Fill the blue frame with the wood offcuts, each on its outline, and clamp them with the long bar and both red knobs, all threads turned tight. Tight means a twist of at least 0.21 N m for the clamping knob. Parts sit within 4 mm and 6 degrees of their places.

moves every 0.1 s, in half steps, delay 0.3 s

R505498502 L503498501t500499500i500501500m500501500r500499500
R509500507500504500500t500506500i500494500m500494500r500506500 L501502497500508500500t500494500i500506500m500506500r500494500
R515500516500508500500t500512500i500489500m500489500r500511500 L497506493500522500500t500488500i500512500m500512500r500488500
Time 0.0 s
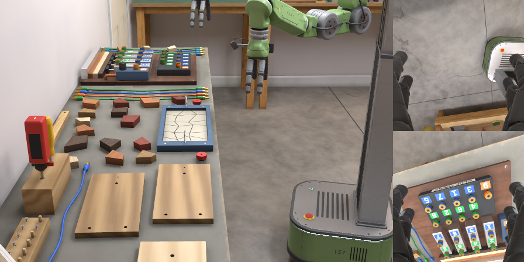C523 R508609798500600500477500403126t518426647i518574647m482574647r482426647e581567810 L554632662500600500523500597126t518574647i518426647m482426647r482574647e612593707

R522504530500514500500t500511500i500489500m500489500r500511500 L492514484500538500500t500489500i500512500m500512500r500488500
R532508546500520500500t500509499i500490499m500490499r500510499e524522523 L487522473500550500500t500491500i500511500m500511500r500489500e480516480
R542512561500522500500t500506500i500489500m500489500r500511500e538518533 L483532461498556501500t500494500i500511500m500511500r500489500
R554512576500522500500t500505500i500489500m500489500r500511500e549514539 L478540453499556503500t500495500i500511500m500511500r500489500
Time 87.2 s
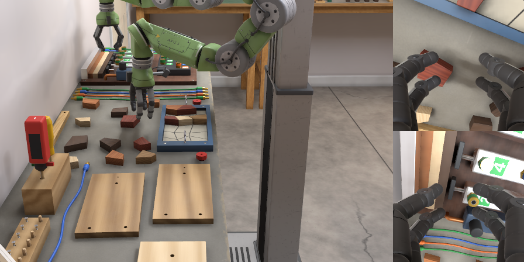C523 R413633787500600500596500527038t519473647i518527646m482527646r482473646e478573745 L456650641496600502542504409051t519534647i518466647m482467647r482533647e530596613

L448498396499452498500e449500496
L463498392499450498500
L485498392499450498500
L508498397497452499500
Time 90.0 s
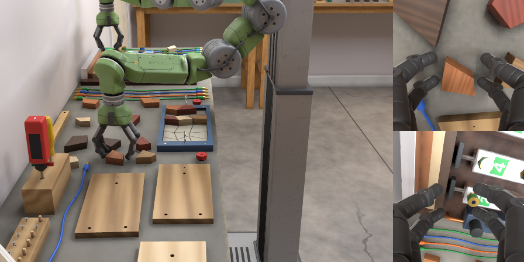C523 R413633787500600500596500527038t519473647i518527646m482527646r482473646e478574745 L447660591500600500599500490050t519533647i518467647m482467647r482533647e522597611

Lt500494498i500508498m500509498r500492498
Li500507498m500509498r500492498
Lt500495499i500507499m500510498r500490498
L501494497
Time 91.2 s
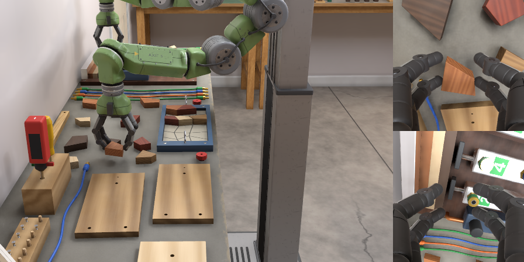C523 R413633787500600500596500527038t519473647i518527646m482527646r482473646e478573745 L447650591500600500600500491040t519527647i518471647m482470647r482530647e521593611

L494496603502488499500m500506499
L545498590502490499500r500494498
L592500557500490500500m500507499
L618500530501488502500r500493498
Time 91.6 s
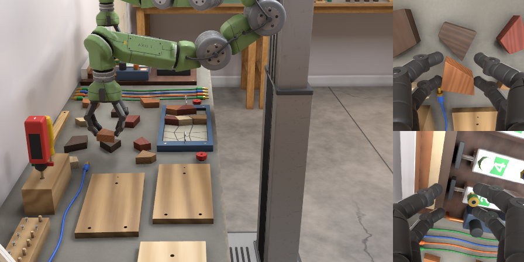C523 R412634787500600500596500527038t519473647i518527646m482527646r482473646e478573745 L440647608500600500600500499038t519527647i518473647m482470647r482529648e517590613

L623500515503488501500m500508498
L612500509502488499500m500509498
L599502507501488497500
L582504507501490497500m500509498r500492498
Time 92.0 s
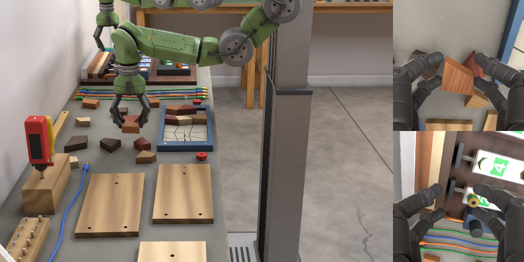C523 R413633787500600500596500527038t519473647i518527646m482527646r482473646e478574745 L465647617499600499600501508038t519527647i518473647m482470647r482529647e539588613

L564504506501490497500
L546506502501490497500m500510498
L530510499501492497500r500491498
L517508500m500511497
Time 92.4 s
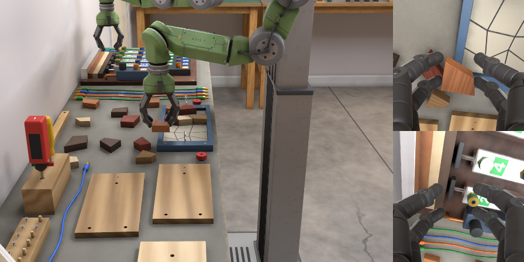C523 R412633787500600500596500527038t519473647i518527646m482527646r482473646e477573745 L479647619499600500599501515038t519527647i518473647m482470647r482529647e556589611

L508504499500498500500
Lr500490498
Lm500511497
Lr500489497
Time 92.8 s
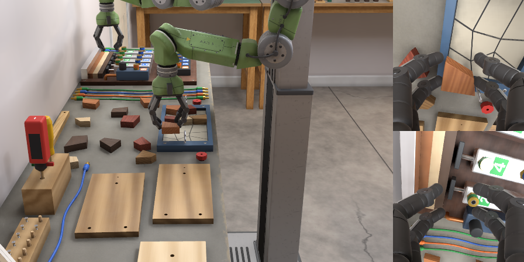C523 R413633787500600500596500527038t519473647i518527646m482527646r482473646e477573745 L483649619500600500598500519038t519527647i518473647m482471647r482529647e560590610

L501502497m500511497
L502508499503502501500r500488497
L503514501m500512497
L502520499502500499500r500488497
L502522499r500487497
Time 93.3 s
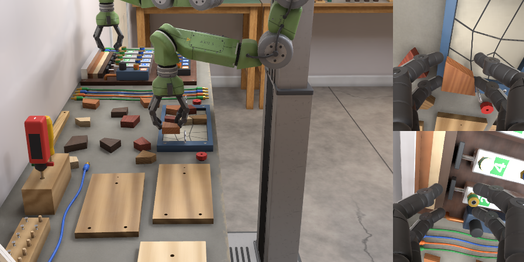C523 R413633787500600500596500527038t519473647i518527646m482527646r482473646e477573745 L483649619500600500598500519038t519527647i518473647m482471647r482529647e560590610

L504518500
L504514500501500504500m500513497
L501508497503500507500r500486497
L500506496503500507500
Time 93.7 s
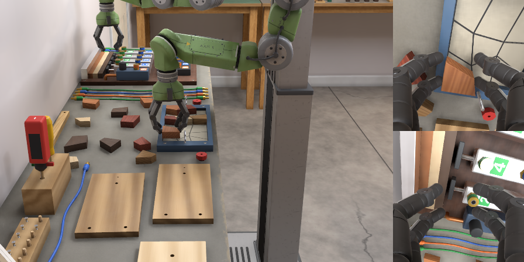C523 R413633787500600500596500527038t519473647i518527646m482527646r482473646e477573745 L483654620501600501598499519038t519527647i518473647m482471647r482529647e560591610

L503508497
L502508499m500514497r500485497
hold
hold
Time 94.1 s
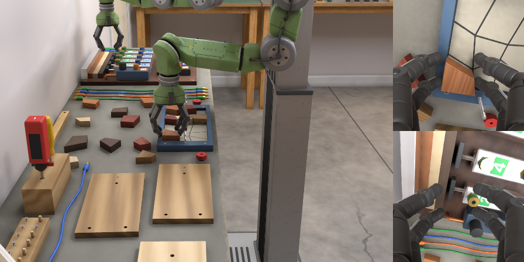C523 R413633787500600500596500527038t519473647i518527646m482527646r482473646e477573745 L483656619497600503598503519038t519527647i518473647m482471647r482529647e562592611

hold
Lm500515497r500484496
Lt500506500i500494500m500509498r500489497
Lt500509500i500492500m500505498r500494498
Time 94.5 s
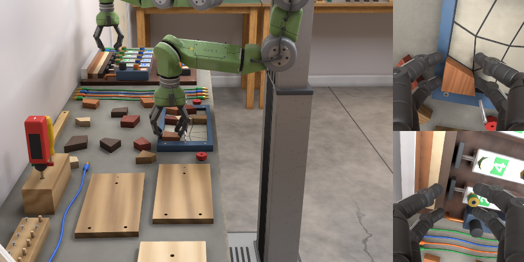C523 R413633787500600500596500527038t519473647i518527646m482527646r482473646e477573745 L483656620497600503598503519038t519527647i518473647m482471647r482529647e562592610

Lm500504498r500495498
Lm500503498r500496498
Lt500501500m500502499r500497498
Lm500501499r500498499
Lm500500499r500499499
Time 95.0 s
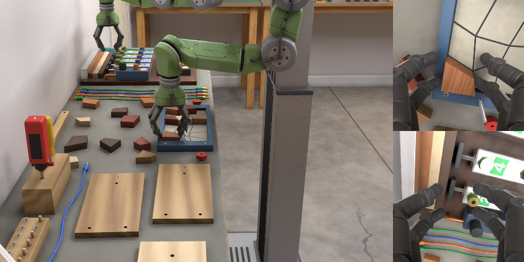C523 R413633787500600500596500527038t519473647i518527646m482527646r482473646e477573745 L483657620497600503598503519054t519536647i518465647m482470646r482530646e562592610

Lm500499500r500500499
Lm500499500r500501500
Lm500498501r500502501
Lm500497501r500503501
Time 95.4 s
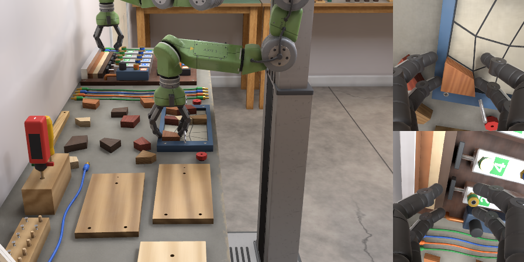C523 R413633787500600500596500527038t519473647i518527646m482527646r482473646e477573745 L483656620497600503598503519055t519536647i518465647m482469646r482530645e562592611

Lm500496501r500504501
hold
hold
L501492497
L501482497
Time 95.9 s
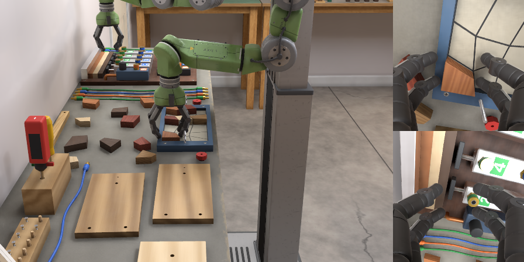C523 R413633787500600500596500527038t519473647i518527646m482527646r482473646e477573745 L483656620497600503598503519055t519536647i518465647m482465647r482535646e562592610

L504470499
L499462498500502500500
L481472494500508500500
L455488494500516500500
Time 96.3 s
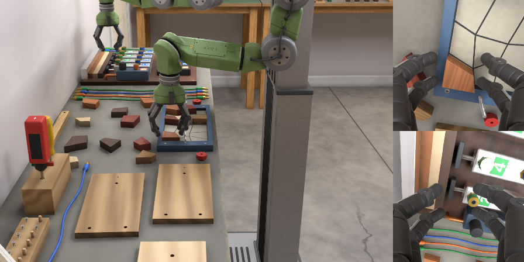C523 R413633787500600500596500527038t519473647i518527646m482527646r482473646e477573745 L483652619496600503598503519055t519536647i518465647m482465647r482535646e562591611

L424496491498524501500
L396496486498530501500
L387494483498534501500
L387492483500534500500
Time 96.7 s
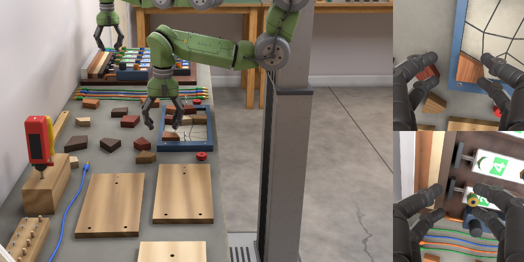C523 R413633787500600500596500527038t519473647i518527646m482527646r482473646e477573745 L474649618497600503600503508055t519536647i518465647m482465647r482535646e552593612

L390490475501532502500
L400492463499532503500
L434492433499534503500
L469492403498534501500
